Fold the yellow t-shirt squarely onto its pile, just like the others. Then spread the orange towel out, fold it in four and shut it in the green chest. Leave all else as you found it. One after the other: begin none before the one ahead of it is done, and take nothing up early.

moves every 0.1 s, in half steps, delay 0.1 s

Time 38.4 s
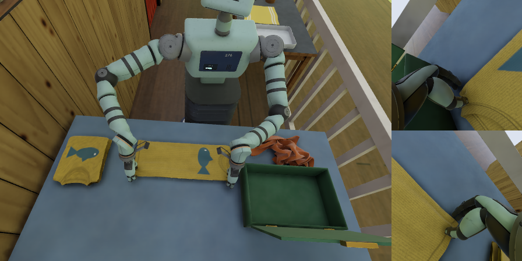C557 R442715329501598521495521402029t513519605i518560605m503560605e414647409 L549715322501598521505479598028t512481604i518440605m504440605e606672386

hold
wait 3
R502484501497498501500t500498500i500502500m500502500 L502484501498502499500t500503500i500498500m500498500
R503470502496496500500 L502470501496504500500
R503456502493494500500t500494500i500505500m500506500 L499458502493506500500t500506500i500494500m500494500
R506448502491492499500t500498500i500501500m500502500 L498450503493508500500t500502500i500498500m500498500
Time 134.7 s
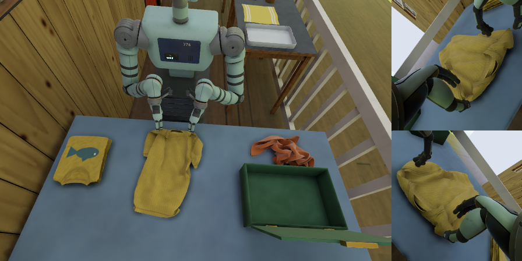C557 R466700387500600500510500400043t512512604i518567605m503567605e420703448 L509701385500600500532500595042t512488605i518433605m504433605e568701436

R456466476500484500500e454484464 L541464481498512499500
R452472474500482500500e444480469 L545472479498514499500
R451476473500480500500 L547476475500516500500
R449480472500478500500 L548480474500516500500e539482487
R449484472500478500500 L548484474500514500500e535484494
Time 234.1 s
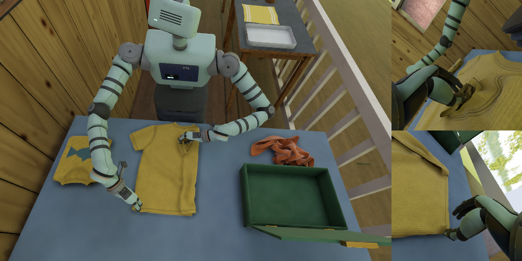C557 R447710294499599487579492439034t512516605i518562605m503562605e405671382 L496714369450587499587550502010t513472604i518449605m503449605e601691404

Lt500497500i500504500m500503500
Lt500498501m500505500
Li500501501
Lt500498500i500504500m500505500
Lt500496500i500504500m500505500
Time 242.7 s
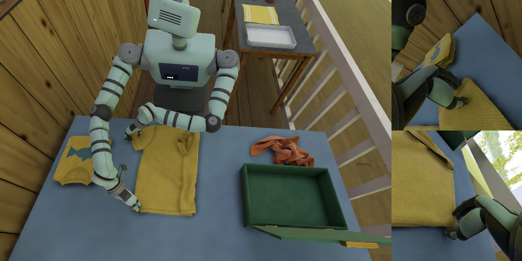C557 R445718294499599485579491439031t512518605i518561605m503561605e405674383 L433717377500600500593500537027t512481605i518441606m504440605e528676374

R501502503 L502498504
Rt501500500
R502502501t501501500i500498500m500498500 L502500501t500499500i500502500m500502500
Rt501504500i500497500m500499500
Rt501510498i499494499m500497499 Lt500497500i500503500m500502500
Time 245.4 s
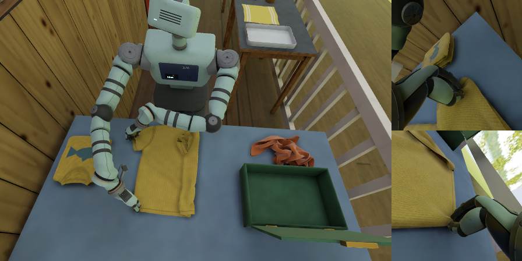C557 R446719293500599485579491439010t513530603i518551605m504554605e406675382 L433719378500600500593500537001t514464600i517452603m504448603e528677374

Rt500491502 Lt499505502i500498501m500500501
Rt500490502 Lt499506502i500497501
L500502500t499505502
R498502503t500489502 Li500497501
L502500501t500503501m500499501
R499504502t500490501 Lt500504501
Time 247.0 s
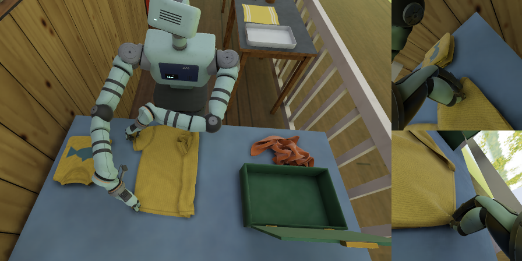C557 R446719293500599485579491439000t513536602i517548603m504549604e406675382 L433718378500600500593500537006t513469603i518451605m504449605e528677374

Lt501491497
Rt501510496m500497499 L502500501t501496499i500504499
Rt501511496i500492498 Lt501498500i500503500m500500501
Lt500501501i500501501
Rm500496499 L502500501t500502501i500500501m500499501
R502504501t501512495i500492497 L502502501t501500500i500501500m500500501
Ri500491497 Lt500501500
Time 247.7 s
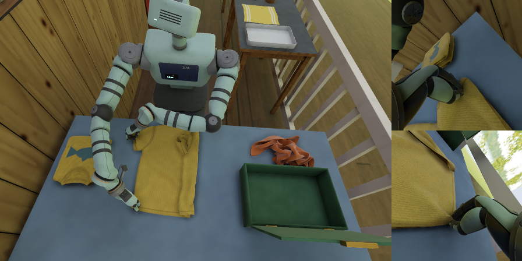C557 R446719293500599485579491439000t514536602i517547604m504548604e406675382 L433719378500600500593500537000t513463602i517454604m504453604e528677374

Lt501497499i500502499m500501500
R501502503m500497499 L502500501t501491497i500506498m500503499
Rt501513495m500497499 Lt502488495i500507497m500503499
Lm500503499
Rm500497499 Lt502489495i499508497m500503499
Ri499491496 L503502502
Rt501514494i499490496
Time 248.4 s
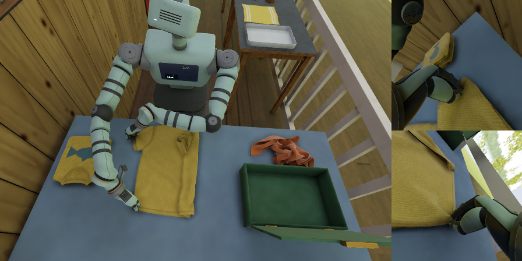C557 R446719293500599485579491439000t514536603i518547604m503546603e406675382 L433719378500600500593500537000t512461602i517455604m504456603e528677374

L502500501
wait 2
R503498502 L506494502
R507494504501498503500 L510484499500502500500
R509486504 L514474500500504500500i500509496
R513478501499498502500 L521466501500504500500m500502499
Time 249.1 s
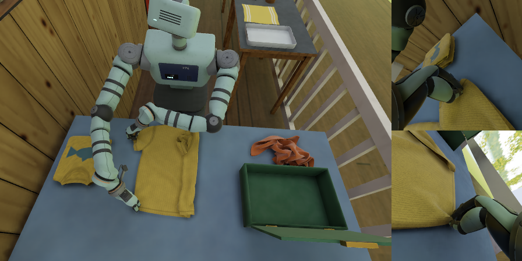C557 R446718293499599485579492440000t514536603i518547604m503545603e407675382 L434717377500600500593500536000t512460601i517455604m504457603e529676374

R519474503499496502500t500508497i499493498m500499500 L529458502500506500500
R521474504499494502500t500503499i499496499m500501501 L535456501500510500500
R522478502497494501500t500504499 L540458500499512502500
R522480502494494501500 L543462499499512502500
R524480503494494501500m500499500 L548466500499512502500
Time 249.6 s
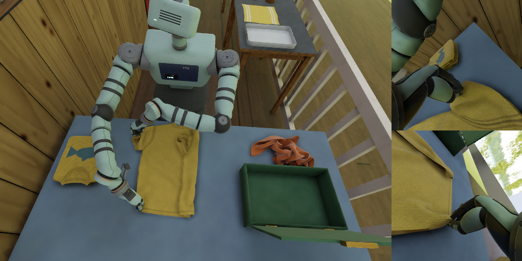C557 R451713293499599483582491444000t513535603i518547605m503546604e408672381 L443706377499600499596501529000t512460601i517455604m503457603e537671370

R524482503494494501500 L550472499501514503500
R527486503496492502500 L553476499500514504500
R527490503495492504500 L555482500500514504500
R527492503495492504500i500495498 L556486498500516507500
R527492503495492504500 L555488500499516509500
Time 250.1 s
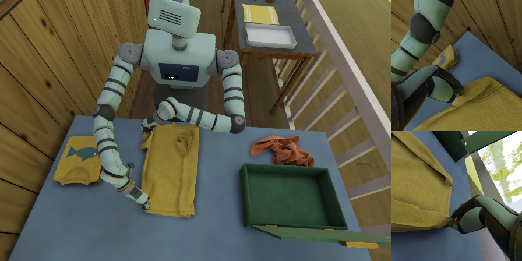C557 R457710293498598479586491449000t513535603i518547605m503545604e410671380 L456701376496600499598505517000t512460601i517455604m503457603e552668369

R525492502494492506500 L557490501499516509500
R525494502496492507500t500505498 L557492501501516510500
R524496503497492505500 L557496501501516510500
R524498503497494505500 L558502499499516509500
R524502503497494505500 L555510500499516509500
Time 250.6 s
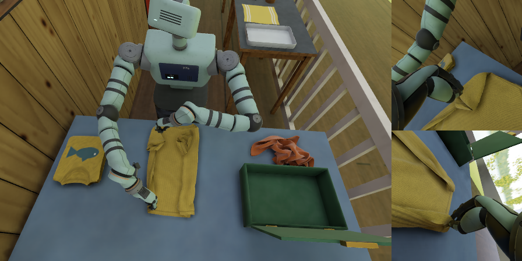C557 R464709292495597475590493456000t513535603i518547605m503545604e415670378 L471699376486599500599514502000t512460601i517455604m503457603e572671373

R518502502498494503500 L543512499500512507500t501504503i500501501m500501502
R508500503
Li500503501
L496498502501500498500t500502501m500499500
Lt500498499i500504498m500501499
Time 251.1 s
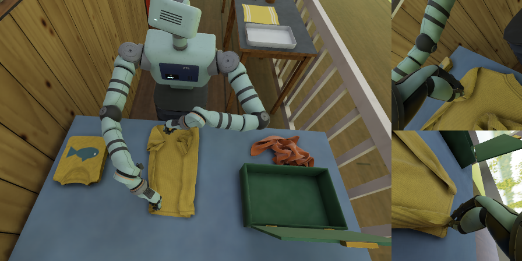C557 R468710292493596473591495460000t513535603i518547605m503545604e418670378 L479701375480598501598520493000t513463604i517454606m503458605e582674379

Lt500497499
Lm500502500
L506498502499500497500t501499499i500501499m501500500
L514500500499500490500t501501500i500501500m500499500
R501498503 L520500499499498487500t500508500i500494500m500492500
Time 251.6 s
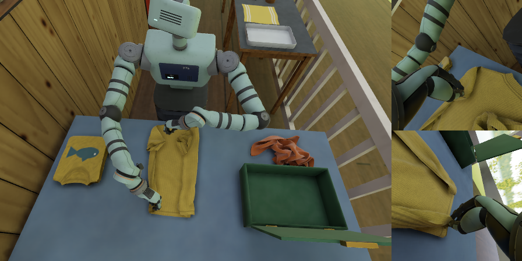C557 R467710292493596473591495460000t513535603i518547605m503545604e418670378 L480701375483598501598517493000t513463604i518455605m504458605e582673378

L521500497499498487500t500509501i500493501m500491501
R502498504 L520500499499500487500t500508501
L520502499499500487500m500496500
L520500499500498488500t500506500i500496500m500495500
L520500499500498488500t500510500i500491500m500490500
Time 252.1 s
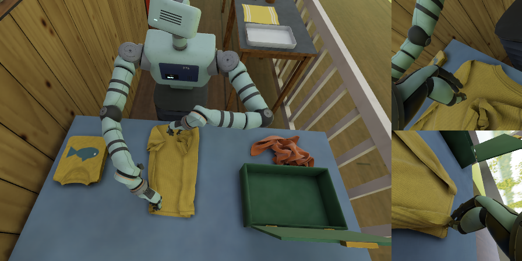C557 R468710292493596473591495460000t513535603i518547605m503545604e418670378 L487702374495600500600505494011t513472605i518448606m504449605e584668378

L514500500499500490500t500514500i500487500m500486500
Lt500511500
Lm500494500
hold
hold
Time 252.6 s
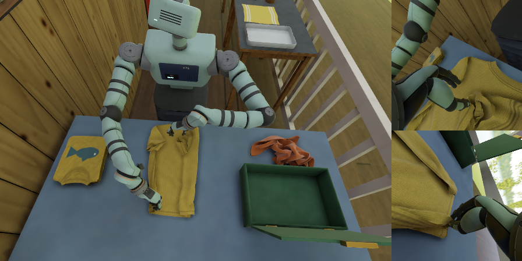C557 R468710292493596473591495460000t513535603i518547605m503545604e418670378 L489702374500600500600500495039t512486604i518435606m504435605e585665377

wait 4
R500498504 L498498503
hold
L498498503
hold
L499498502
L497498501
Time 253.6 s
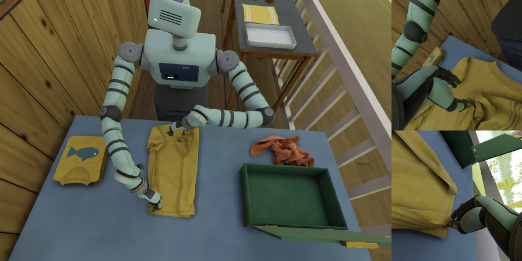C557 R468710292493596473591495460000t513535603i518547605m503545604e418670378 L489703374500600500600500495039t512487604i518435606m504435605e584665377

L492498502
L483498504
R498496503 L475498503
L466500502
L458504502
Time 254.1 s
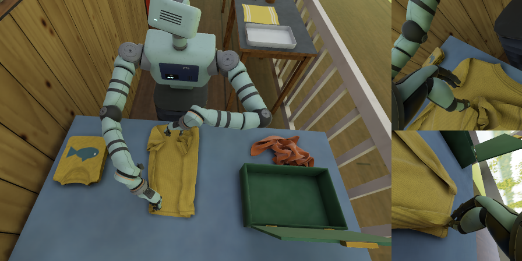C557 R468710292493596473591495460000t513535603i518547605m503545604e418670378 L484703374500600500600500495039t512487604i518435606m504435605e581666375

L456508502
L455508504500498500500
L455510504
L456512502
L456514502
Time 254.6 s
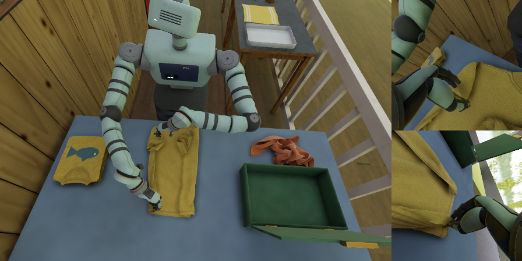C557 R468710292493596473591495460000t513535603i518547605m503545604e418670378 L472706374500600500600500495039t512487604i518435606m504435605e569668371

L460520503
L467524503
L482528503
L493528503
L500522504
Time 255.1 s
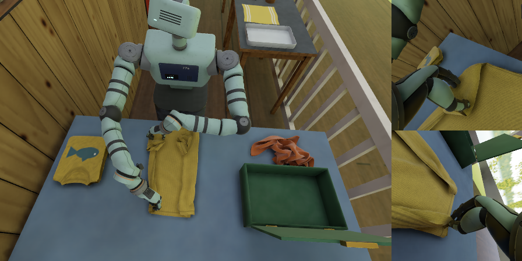C557 R467710292493596473591495460000t513535603i518547605m503545604e418670378 L464713374500600500600500495039t512487604i518435606m504435605e559673371

L501514503
hold
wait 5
L502496501
hold
hold
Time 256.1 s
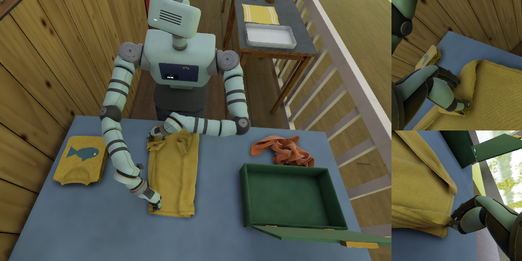C557 R468710292493596473591495460000t513535603i518547605m503545604e418670378 L464716374500600500600500495039t512487604i518435606m504435605e559676372

L501498503
hold
L501500503
hold
L501500503
hold
L501500503m500499500
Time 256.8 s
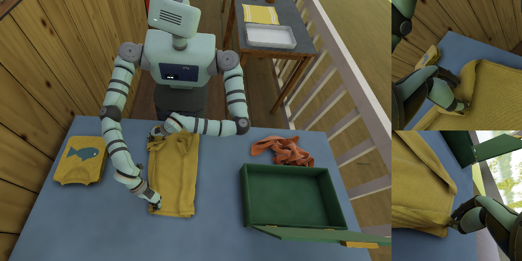C557 R468710292493596473591495460000t513535603i518547605m503545604e418670378 L464717374500600500600500495039t512487604i518435606m504435605e560676372

hold
L500500500i500499499
hold
L501500503t500499500i500501500m500501500
Lt500495500i500504500m500502500
L503500502t501487498i500509499m500504499
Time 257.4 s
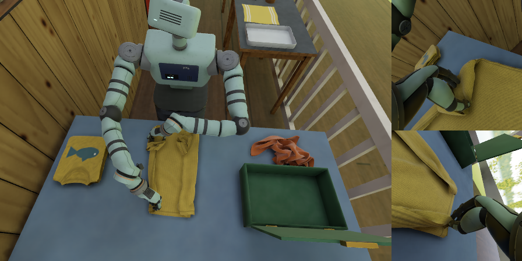C557 R468710292493596473591495460000t513535603i518547605m503545604e418670378 L464717374500600500600500495039t513487604i518434605m504434605e560676372

Lt501481496i499513498m500507499
L503500502t501482495i499513497m500507498
L503500502t501487497i500510498m500507499
L504500500i500506499
Lt500496499i500505499m500504500
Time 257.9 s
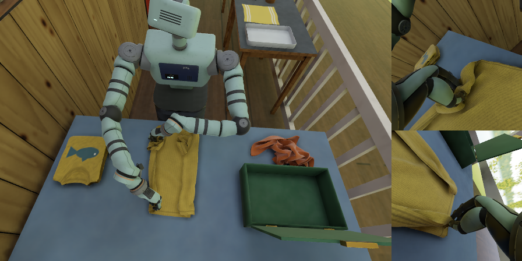C557 R468710292493596473591495460000t513535603i518547605m503545604e418670378 L464718374500600500600500495008t514467600i517449603m504443603e560677372

L503500502t500498500i500504500m500504500
L503500502t500497500
L503500502m500503500
L504500500t500494498i500506498m500504499
L506500502t500494498
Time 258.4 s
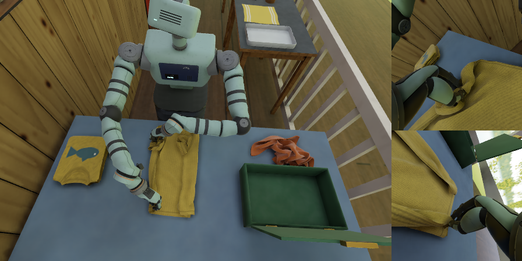C557 R467710292493596473591495460000t513535603i518547605m503545604e418670378 L465718374500600500600500495003t514465601i517451604m504447604e561677372

L505502503t501492497i500508497m500504499
L503502502
L503502502t501491497m500504500
L503502502i499508498
L506502502m500504499
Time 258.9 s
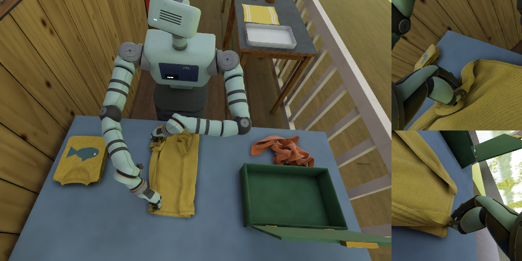C557 R467710292493596473591495460000t513535603i518547605m503545604e418670378 L466718374500600500600500495001t514464602i518451604m503450604e562677373

Lt500490496i499509497m500504499
Li500510497m500505499
L504502500
Lt501489496
L503502502i499510496
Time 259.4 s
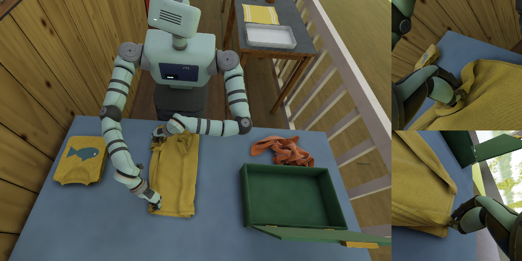C557 R467710292493596473591495460000t513535603i518547605m503545604e418670378 L466718374500600500600500495000t514465602i518452605m503451604e562677373

Lt501488495m501505498
hold
Li499511496
L502500501m500505498
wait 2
L501488503t501487495
L501476503
L501468503
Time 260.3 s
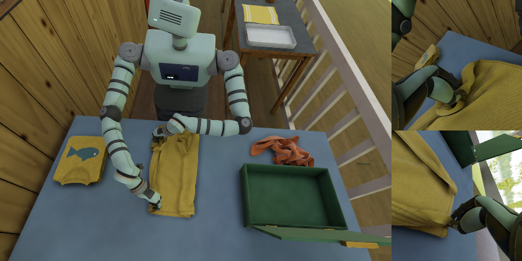C557 R468710292493596473591495460000t513535603i518547605m503545604e418670378 L467717374500600500600500495000t514465602i518453605m504452604e562676372

L498466503m500505498
L498466503i499512495
L498468503500502500500
L501480503
Lt501486494
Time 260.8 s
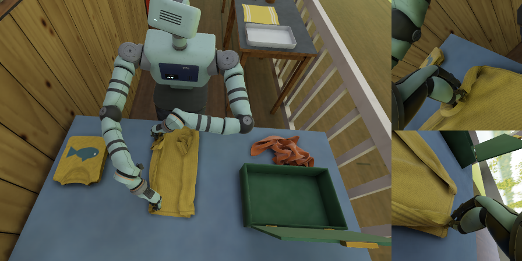C557 R468710292493596473591495460000t513535603i518547605m503545604e418670378 L466709374500600500600500495000t514465603i518452605m504453604e562670370

hold
hold
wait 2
L493486503500498500500
L488476504
L486474503500498500500
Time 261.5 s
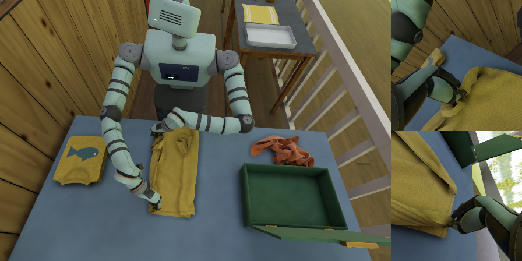C557 R468710292493596473591495460000t513535603i518547605m503545604e418670378 L466707374500600500600500495000t514465603i518452605m504453604e561669370

L486474503500498500500
L488474504500498500500
L489472502500498500500
L486474503500496500500
L486476503
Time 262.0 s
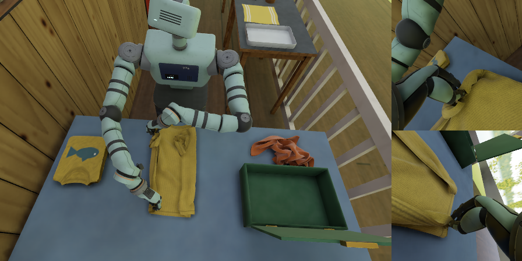C557 R468710292493596473591495460000t513535603i518547605m503545604e418670378 L462700375500600500600500497000t514465603i518452605m504453604e557664368

L493484503
L499492502
hold
hold
hold
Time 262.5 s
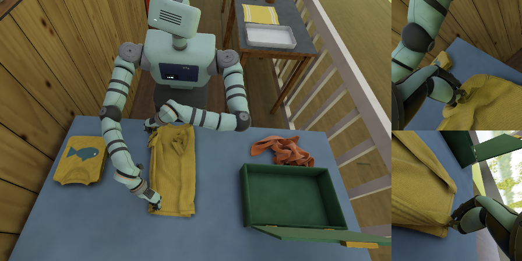C557 R467710292493596473591495460000t513535603i518547605m503545604e418670378 L460697375500600500600500498000t514465603i518452605m504453604e555661368

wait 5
L499502502
L496506502
L491510503499500502500
L488516504
L486522503
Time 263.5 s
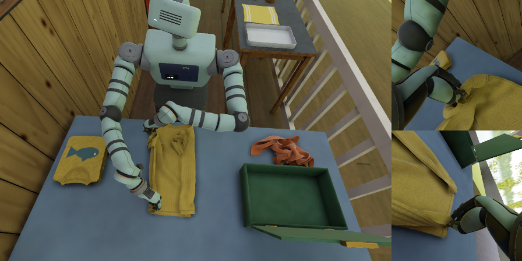C557 R468710292493596473591495460000t513535603i518547605m503545604e418670378 L459700375500600500600500498000t514465603i518452605m504453604e555663368

L487524501
L486526503
L486528503
L486528503
L488526504
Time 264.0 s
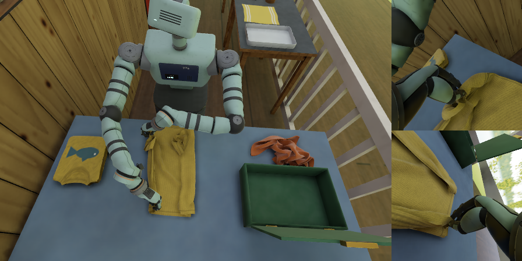C557 R467710292493596473591495460000t513535603i518547605m503545604e418670378 L455708375500600500600500498000t514465603i518452605m504453604e551668369

L492522502
L493520503
L495514504
L496508502
L499504502
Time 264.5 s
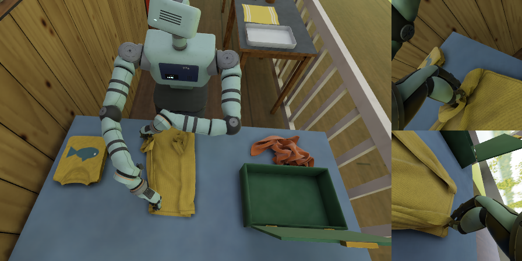C557 R467710292493596473591495460000t513535603i518547605m503545604e418670378 L452714375500600500600500498000t514465603i518452605m504453604e549673370

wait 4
Lt501487495i499511496
Lt500493497i500507497m500502499
Lt499504501i500499500m500497501
Lt499508502i500496500m500496501
Lt499509502m500495501
Lm500497500
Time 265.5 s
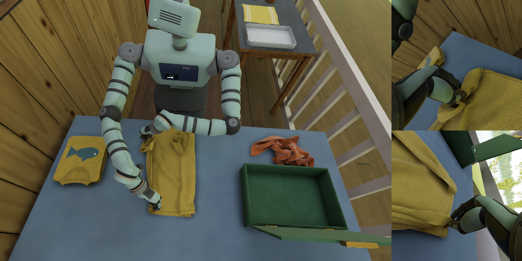C557 R467710292493596473591495460000t513535603i518547605m503545604e418670378 L452715375500600500600500498004t513468604i518451605m503451605e548673370

Lt500503500m500499500
hold
Lt500502500i500497500m500498500
hold
hold
Lm500499500
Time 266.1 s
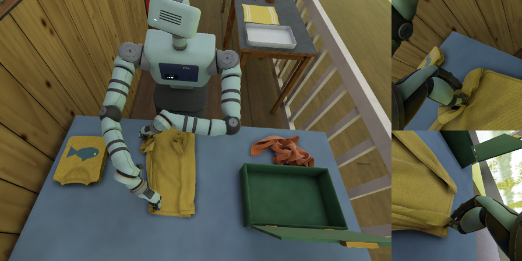C557 R467710292493596473591495460000t513535603i518547605m503545604e418670378 L452715375500600500600500498015t512475605i517446605m503447605e548673370

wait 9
Lt500498500i500502500m500502500
L501494503t501496499m500501500
Lt501490497i500505499m500503499
Lt500496500i500504500m500504500
L502498501t500497500i500502500m500501500
Lt501493498i500505498m500503499
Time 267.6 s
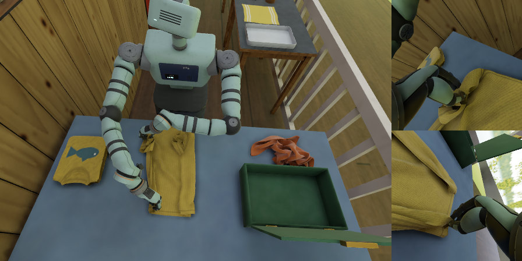C557 R467710292493596473591495460000t513535603i518547605m503545604e418670378 L452714375500600500600500498008t513470603i517449605m503448605e548673370

Lt502484494i500511496m500506498
Lt502484494m500506498
Lt501487495
Lm500504498
Lt501487494i499510496
Lm501505498
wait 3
